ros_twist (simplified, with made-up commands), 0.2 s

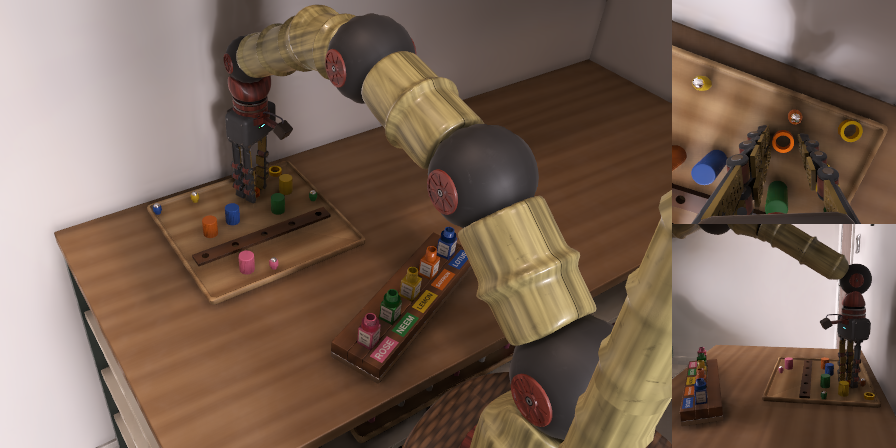R 776 -275 29, 1 0 -100, 8 -100 0, 35. Base. Camera -36 504 878, 47 -61 -65, -77 -63 4

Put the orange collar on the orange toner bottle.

twist: {linear: {x: 0.000, y: 0.000, z: 0.000}, angular: {x: 0.00, y: 0.00, z: 0.00}}
gripper: {position: 0.021}
cmd_vel: {linear: {x: 0.000, y: 0.000}, angular: {z: 0.00}}
